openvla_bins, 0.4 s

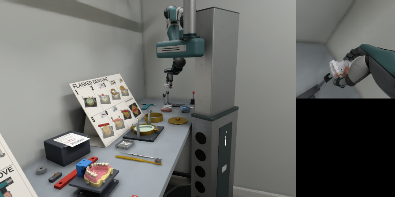R 158 -106 1431, -7 88 48, -13 -48 86, 65, tips 16 7 124, 21 84 125, 4 89 125. Base. Camera 364, -4 -98 -22

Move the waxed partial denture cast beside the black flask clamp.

128 128 128 128 128 128 132 128 128 128 128 128 128 128 128 128 135 128 138
